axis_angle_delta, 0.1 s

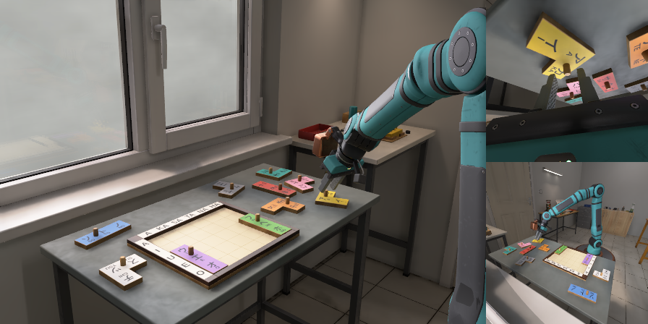R 656 -412 45, 51 -12 -85, 23 97 0, 34. Camera -62 665 534, 67 -67 -31, -71 -71 1

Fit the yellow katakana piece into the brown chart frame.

position: 0.5 0.0 -1.2
